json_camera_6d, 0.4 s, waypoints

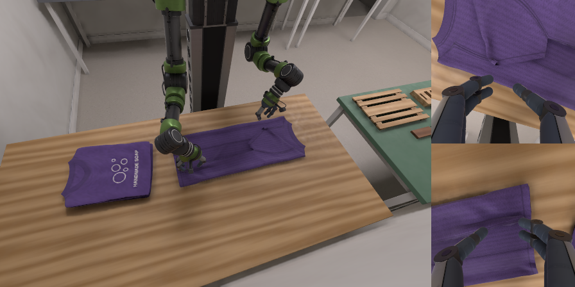R -110 99 872, -9 51 85, -98 10 -16, 52, tips 0 -35 146, 12 34 146, -12 34 146. L 243 -140 990, -8 53 84, -84 42 -34, 33, tips 0 25 145, 12 -25 147, -12 -24 146. Base. Camera 1663, 8 -53 -84
{"right": {"position": [-0.110, 0.099, 0.872], "rotation": [0.169, 0.852, -0.496, -0.982, 0.099, -0.164], "gripper": 0.052, "thumb": [0.000, -0.035, 0.146], "index": [0.012, 0.034, 0.146], "middle": [-0.012, 0.034, 0.146]}, "left": {"position": [0.243, -0.140, 0.990], "rotation": [0.538, 0.734, -0.414, -0.840, 0.422, -0.342], "gripper": 0.033, "thumb": [0.000, 0.025, 0.145], "index": [0.012, -0.025, 0.147], "middle": [-0.012, -0.024, 0.146]}, "base": [0.000, 0.000, 0.000]}

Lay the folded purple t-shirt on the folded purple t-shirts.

{"right": {"position": [-0.106, 0.107, 0.890], "rotation": [0.367, 0.802, -0.471, -0.927, 0.272, -0.260], "gripper": 0.051, "thumb": [0.000, -0.035, 0.146], "index": [0.012, 0.034, 0.146], "middle": [-0.012, 0.034, 0.146]}, "left": {"position": [0.251, -0.148, 1.006], "rotation": [0.419, 0.786, -0.455, -0.905, 0.319, -0.282], "gripper": 0.033, "thumb": [0.000, 0.026, 0.145], "index": [0.012, -0.025, 0.146], "middle": [-0.012, -0.025, 0.146]}, "base": [0.000, 0.000, 0.000]}
